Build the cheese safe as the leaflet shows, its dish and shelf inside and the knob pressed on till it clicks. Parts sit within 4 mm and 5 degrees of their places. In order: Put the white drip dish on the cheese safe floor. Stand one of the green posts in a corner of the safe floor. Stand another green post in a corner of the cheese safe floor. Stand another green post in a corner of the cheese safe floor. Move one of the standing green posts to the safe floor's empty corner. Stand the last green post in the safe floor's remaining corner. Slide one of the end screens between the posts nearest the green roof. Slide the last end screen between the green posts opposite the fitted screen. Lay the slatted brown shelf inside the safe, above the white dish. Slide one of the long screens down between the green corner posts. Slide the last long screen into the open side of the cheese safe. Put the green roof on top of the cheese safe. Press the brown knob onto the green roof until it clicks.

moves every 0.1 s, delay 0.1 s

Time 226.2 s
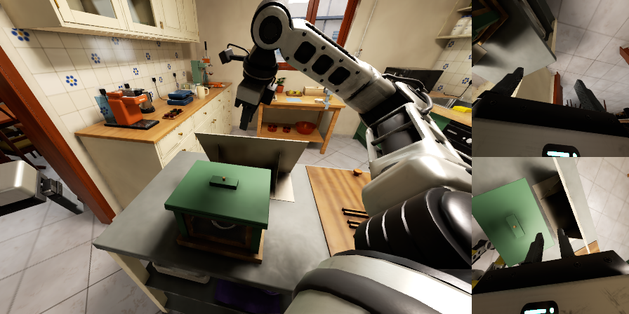C533 R506543354486593534539473588028e580525327 L412563293481594530416500446102e382520221 E461534

B500500566
B500500561
B500500554
B500500547
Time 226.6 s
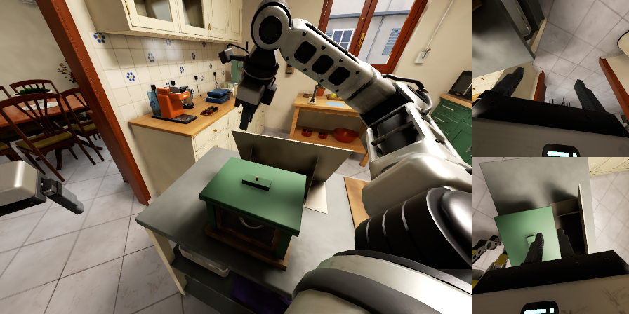C533 R506543354486593534539473588028e579525328 L412563293481594530416500446102e382520220 E461534

R501500500 B500500540
L501500501 B500500532
B500500523
B500500514
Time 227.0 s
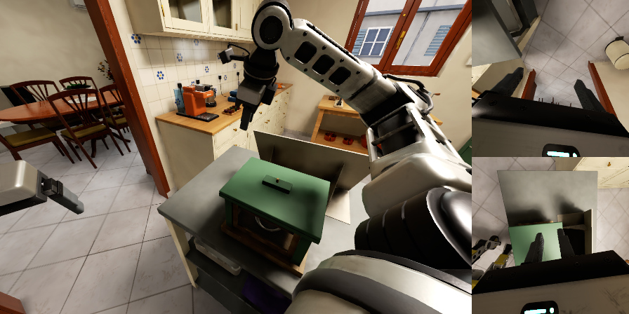C533 R506543354486593534539473588028e578525328 L412563293481594530416500446102e382520219 E461534

R501500500 L501500501500501500500 B500500507
B495500506
R501500500 B486500511
B476500521
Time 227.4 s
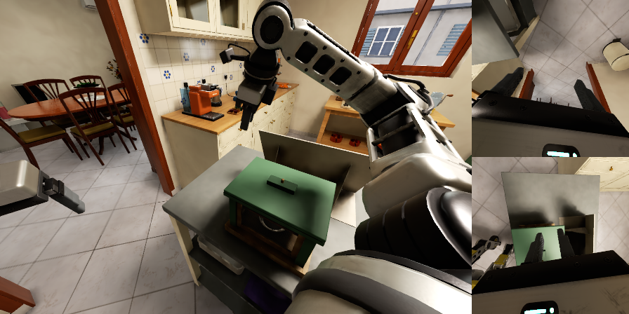C533 R506543353486593534539473588028e578525329 L413563294482594530415500447102e382520219 E461534

R501499498 L501499497 B466499530
B457498538
L500499499 B449498545
R500499499 L500499499 B443498551
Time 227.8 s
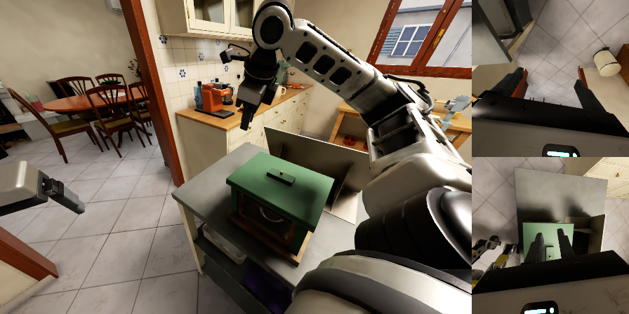C533 R506543354486593534539473588028e578525329 L413563293481594530415500447102e381520222 E461534

B439497555
L500500499 B435496558
L501500500500499500500 B433496560
B432496561
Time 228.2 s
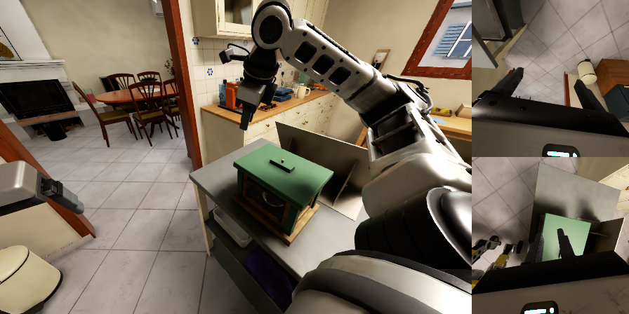C533 R506543354486593534539473588028e577525330 L412563293481594530415500447102e380520223 E461534

L500499499500500500500 B433496560
L500500500 B435496558
B439497554
B445498550
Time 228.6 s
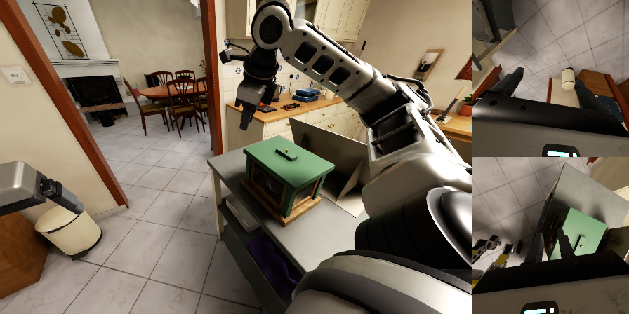C533 R506543354486593535539473588028e577525330 L412563293481594530415500447102e380520223 E461534

B451498544
B459498537
B468499529
L500500502 B477500521
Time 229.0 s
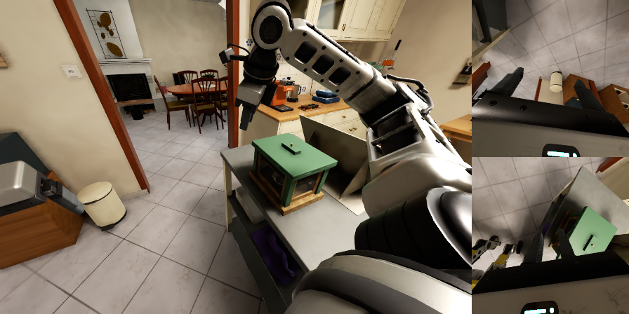C533 R506542354486593535539473588028e577525330 L412563293481594530415500447102e381520221 E461534

R500501502 B487500512
L500501502 B496500502
B500500491
R500501501 B500500480
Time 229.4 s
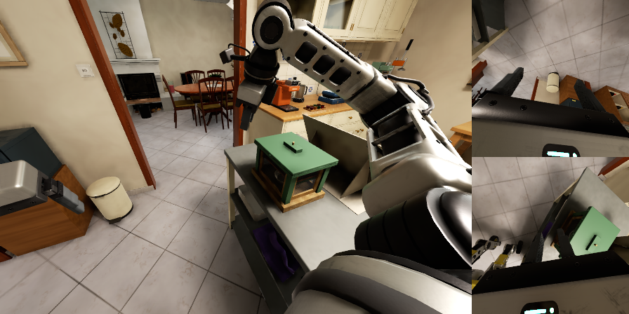C533 R506543354486593535539473588028e577525329 L412563294481594530415500447102e382520218 E461534

B500500469
B499500459
R501500501 L501499501 B499500449
B499500441
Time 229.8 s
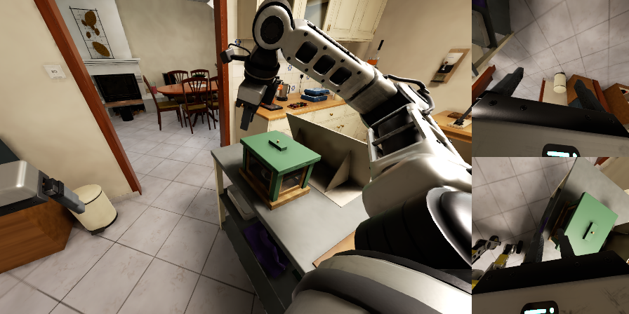C533 R506543354486593534539473588028e575525330 L413563294481594530415500447102e382520216 E461534

R502500500 L501499501500501500500 B499500434
B499500428
B499500424
R500500500500501500500 B499500422
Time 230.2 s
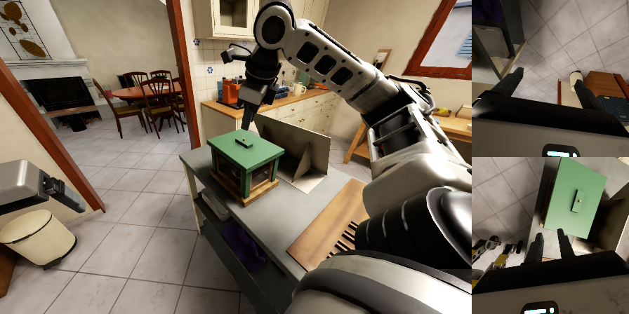C533 R507543354486593534539473588028e575526331 L413563294482594530415500447102e382520215 E461534

B499500421
B499500423
B500500426
B500500430
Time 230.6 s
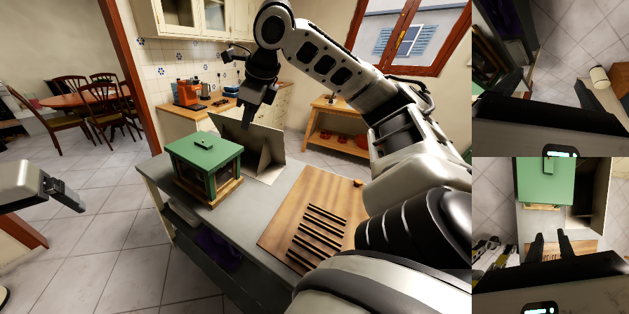C533 R507543354486593535540473588028e575526331 L413563294482594530415500447102e382520215 E461534

B499500436
B499500444
L500500499 B499500453
R499500500 B500500463
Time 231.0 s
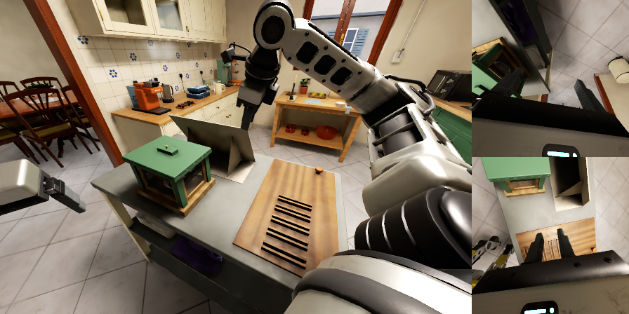C533 R507543354486593535540473588028e575526330 L413563294482594530415500447102e382520216 E461534

B500500474
R499500500 B500500485
R498500500500499500500 L499500499500499500500
hold
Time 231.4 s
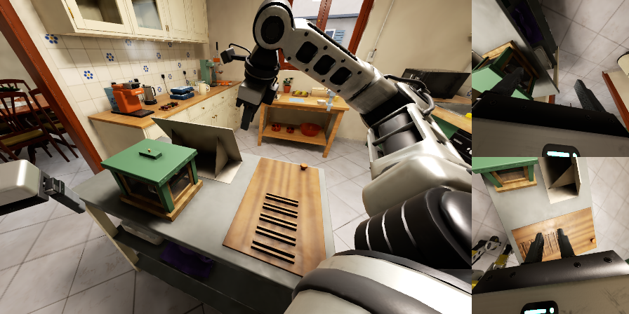C533 R506543354486593535540473588028e577526329 L413563294482594530415500447102e382520218 E461534

hold
hold
hold
R505504504500502501500 L497497496501497499500
R512509509501505502500 L492494491501493499500
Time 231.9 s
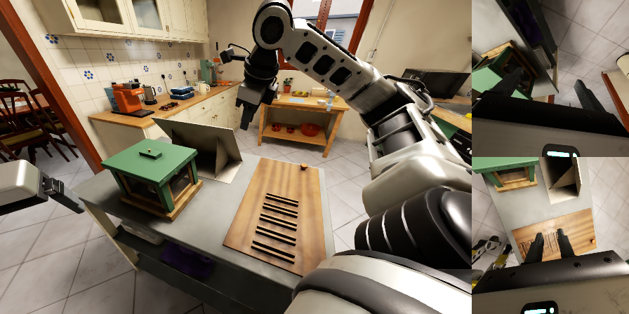C533 R506543354486593534539473588028e577526329 L413563294481594530415500447102e382520218 E461534

R522518515501509503500 L485489483503486498500
R531526521501513504500 L479486475504481497500
R535530525502516505500 L474484470504477496500
R537532526502517505500 L472484468505475495500
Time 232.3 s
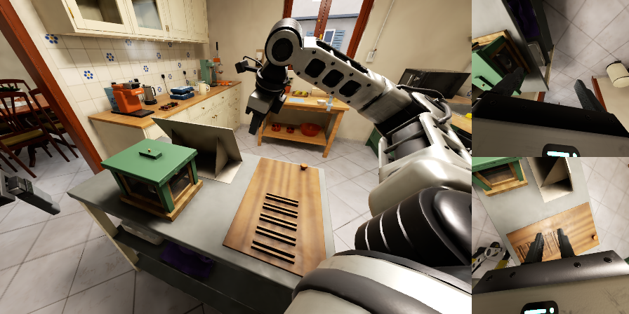C533 R515550360487592537551474582028e586530323 L406559287479593530427505432102e380520210 E461534

R537533527502517505500 L471484467505474496500
R537532527502517505500 L471484466505474496500
R537532526502517506500 L472483467505474496500
R537533526502518506534 L471484467505474495500
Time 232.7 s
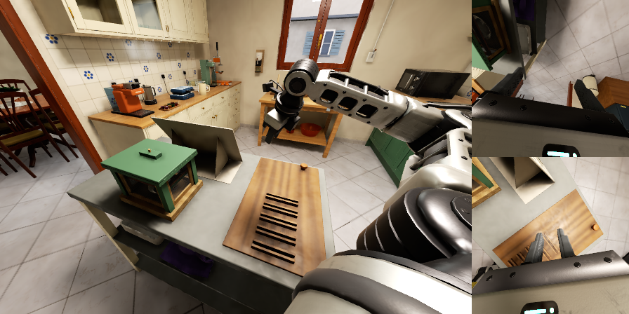C533 R531564371490590543572477565028e597534313 L394552273474592528459515410102e379520194 E461534

R538533526502518505500 L472484468505475495500
R537532526502518505500 L473485469504476496500e505501473
R537532526502517506500 L476488473503479497500e505500478
R538533526502517506500e504502495 L481490478503482497500
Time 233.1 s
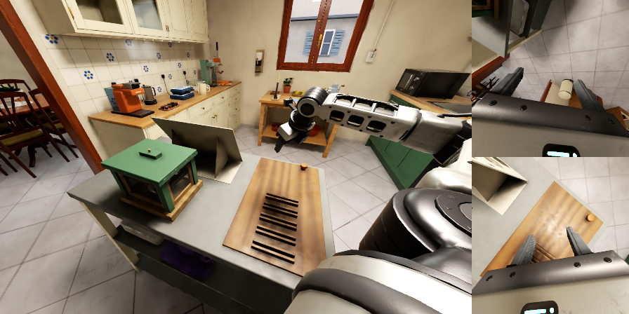C533 R547578383495588548589482543062e602534306 L381545259471592524496524403102e381522181 E461534

R538533526502517505500e502503499 L487494485502488498500
R537532526502517505500e498502504 L492497491501493499500
R537532526502517505500e495501508
R537533526501517505500e493502511 L499500499500499500500
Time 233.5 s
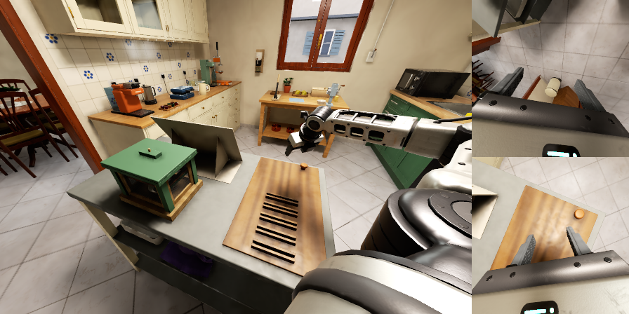C533 R564592394500586551598489518062e603535305 L375542252470593522516527405102e382522176 E461534

R537533526501517505500
R535532525502516505500
R530529522502514505500
R523525518501511504500
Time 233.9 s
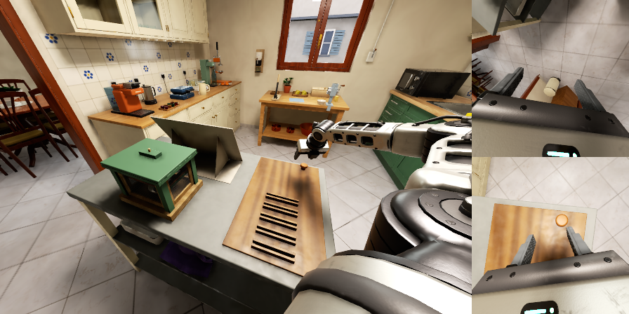C533 R581607405506585552600497493062e598536311 L375541251469593521517527405102e382522175 E461534

R512519513501506502500
R504514507
R500507503
hold
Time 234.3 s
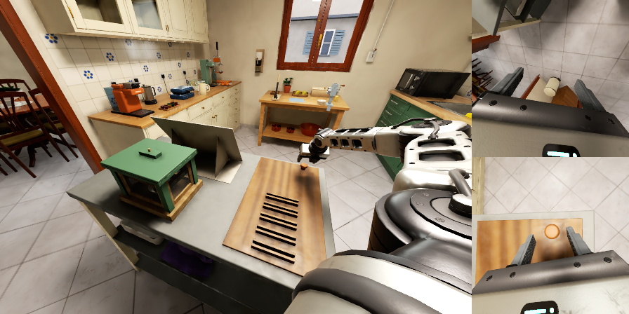C533 R587616410509585552598501483062e593539317 L375541251469593521517527405102e382522175 E461534

R499500500
hold
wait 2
R500499499
R500499498
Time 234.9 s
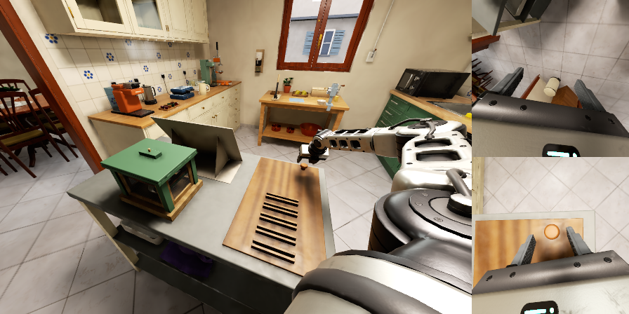C533 R587616410509585552598501483062e593539317 L375542251469593521516527405102e382522176 E461534

R501505501
R501512504500500499500
R501519506e487504513
R501522508
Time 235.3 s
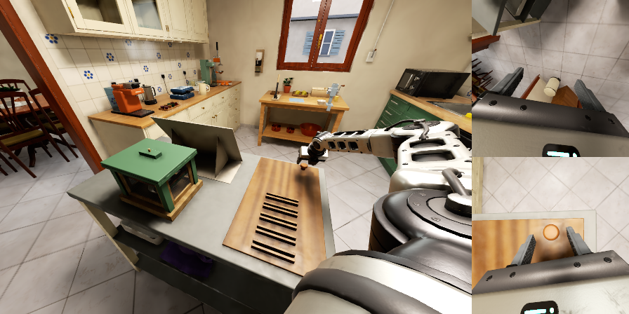C533 R587620411509585552598500483062e592540318 L375542251469593521516527405102e382522176 E461534

R501517507
R501512504
R501505502
hold
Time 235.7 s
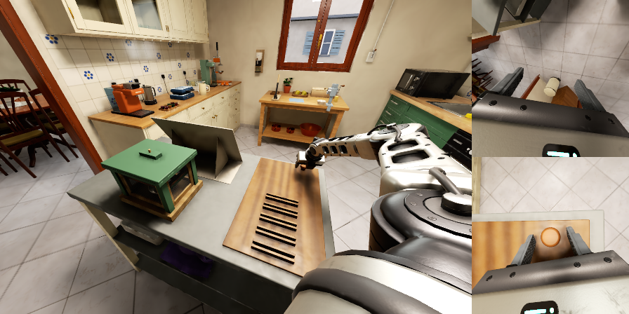C533 R588627414509585552598500483062e586543323 L375542251469593521516527405102e382522175 E461534

hold
R500500500500500500460
R500500500500500500460
R500500500500500500460
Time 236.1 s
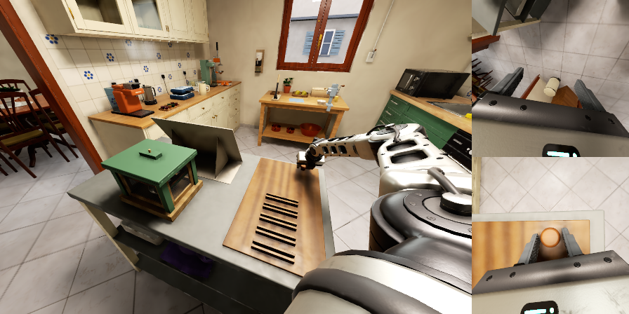C533 R588627414509585552598500483035e586543323 L375542251469593521517527405102e382522175 E461534

R500500500500500500490
R500500500500500500490
R500500500500500500490
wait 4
R500492500
R497484499500499500500
R485478497502493501500
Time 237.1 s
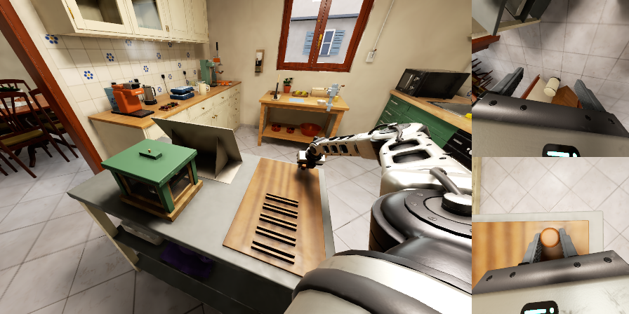C533 R588625414509585552599500483034e587543323 L375542251469593521516527405102e382522175 E461534

R470475494505486502500
R458475490507481502500
R450475487507479502500
R447476485507479501500
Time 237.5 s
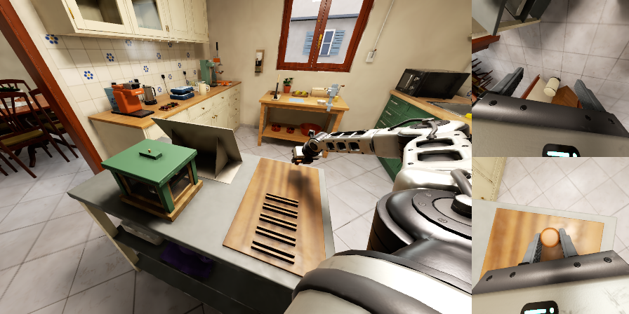C533 R574614410495581559600502505034e594539317 L375542251469593521517527405102e382522175 E461534

R447477484506481501500
R448479482505483502500
R448480481505484502500
R448480481504485502500
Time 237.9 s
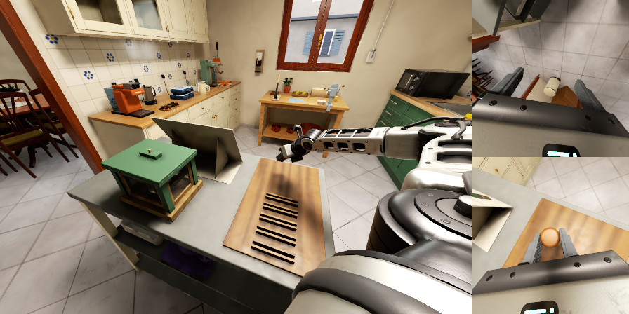C533 R551605403477575562595502532034e598536312 L375542251469593521517527405102e382522175 E461534

R448481481504487503500
R448482480503488503500
R448483480503489502500
R447483482503491502500
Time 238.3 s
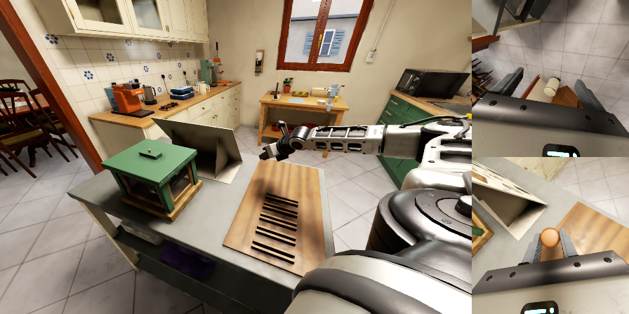C533 R528596395463570561587503550034e598536312 L375542251469593521516527405102e382522175 E461534

R447483483503492502500
R447483485503492502500
R447484486502492502500e479500520 Le501500500
R446484487502493502500
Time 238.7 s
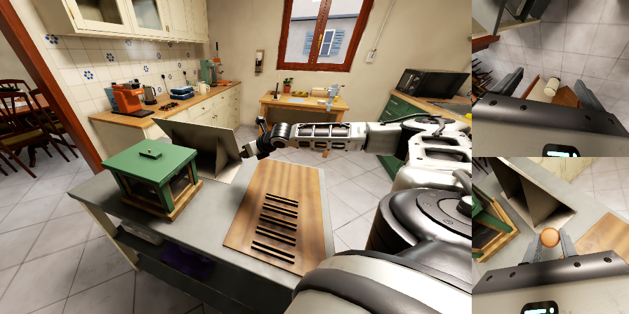C533 R505589388453567558580503560034e592537318 L375542251469593521517527405102e382522175 E461534

R445482489502494502500
R445484489501495501500
R446484490502495501500
R446484491502495502500
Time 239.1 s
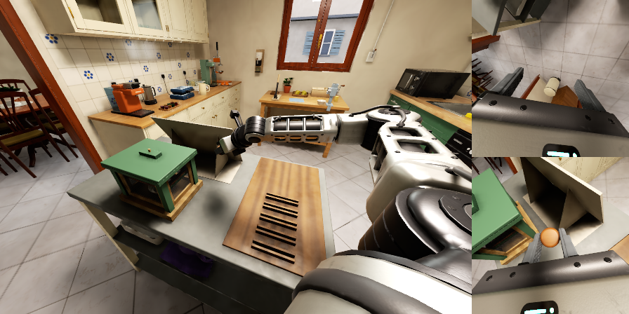C533 R481581384447564556574503567034e580536328 L375542251469593521517527405102e382522175 E461534

R446485491502495502500
R446484492502495501500
R446484492502495501500
R446485492502495501500e453494510
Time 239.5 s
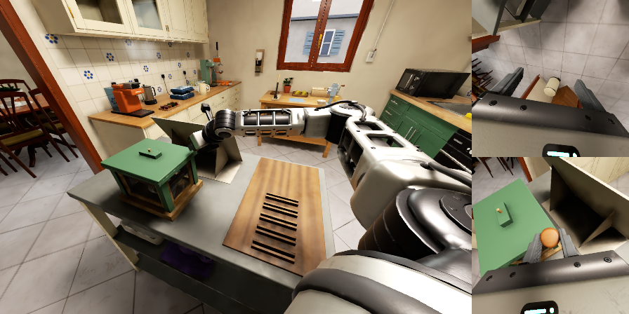C533 R458574380442562553569502573034e563536336 L375542251469593521516527405102e382522175 E461534

R445486492501496501500e453492507
R445486492501496501500e451494504
R447488492502496501500e454495500
R453492493502496501500
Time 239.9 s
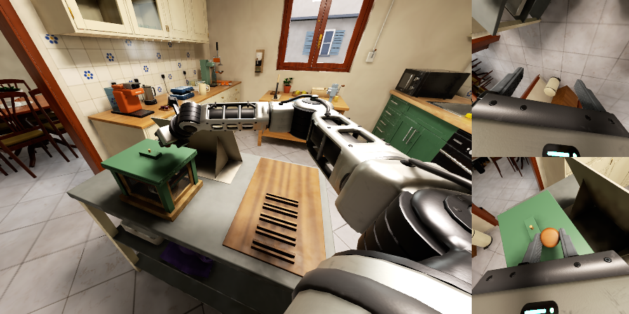C533 R434569377438560550564501577034e542534340 L375542251469593521516527405102e382522175 E461534

R461496495502496501500
R477502497
R492509499
R499507500
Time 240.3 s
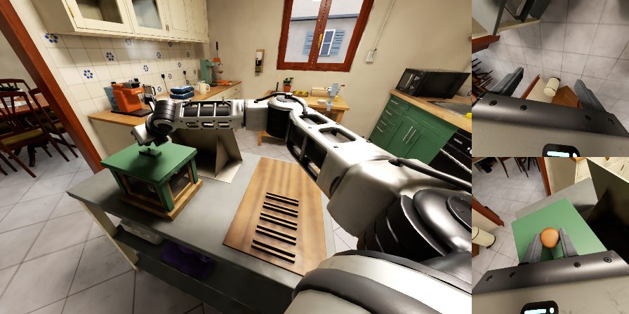C533 R420567375435558549561500580034e527532339 L375541251469593521517527405102e382522176 E461534

hold
hold
hold
R501503501500500499500
R501505501500501498500
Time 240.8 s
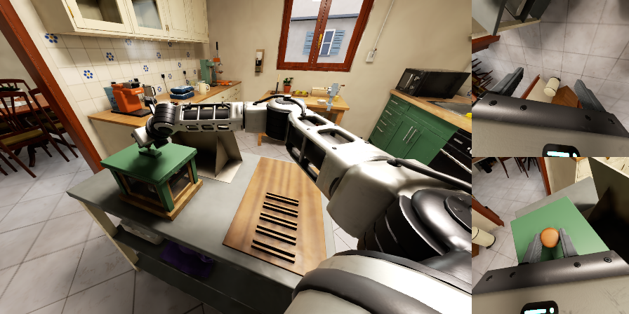C533 R420568375435558549561500580034e527533339 L375541251469593521516527405102e382522176 E461534

R500505500
R499504500
R500504500500500499500
R499503500
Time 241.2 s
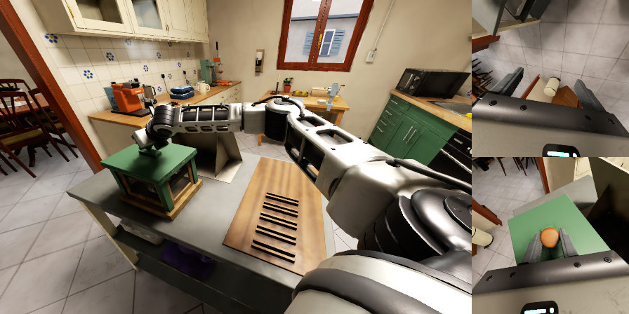C533 R420570376437559550561499579034e526534338 L375541251469593521517527405102e382522176 E461534

R499502500
R500501501
R500500502
hold
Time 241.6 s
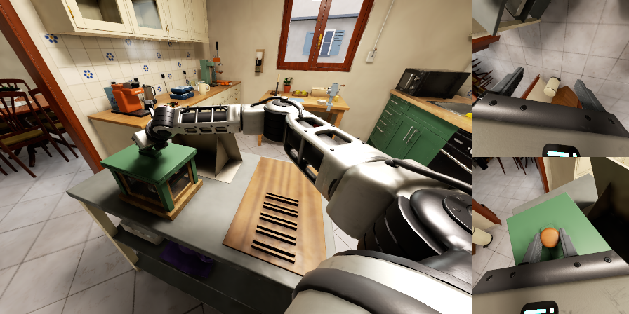C533 R420571376437560550561499579034e526534338 L375541251469593521517527405102e382522176 E461534

R498500501
R498500501499500499500
R498501501496500495500
R498502502493500491500
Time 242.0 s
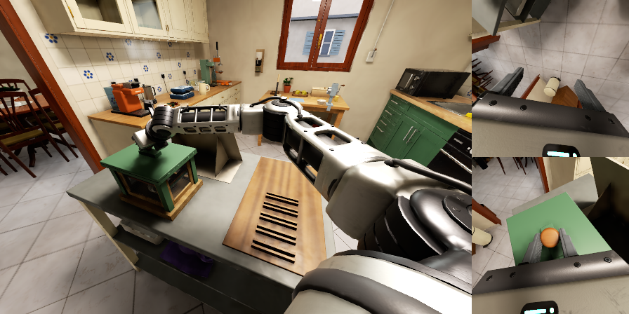C533 R419571376438561549561499579034e525534338 L375541251469593521517527405102e382522176 E461534

R498502502491500488500
R499503502490500486500
R499503501491500487500
R499503500492500489500
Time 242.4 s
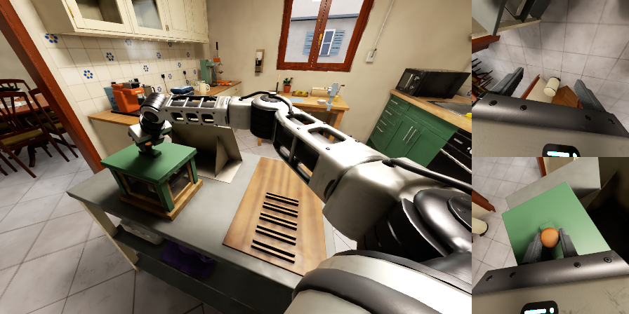C533 R419572377449576540561499579034e516531336 L375541251469593521517527405102e382522176 E461534

R499503500495500492500
R500502500497500496500
hold
R500501500
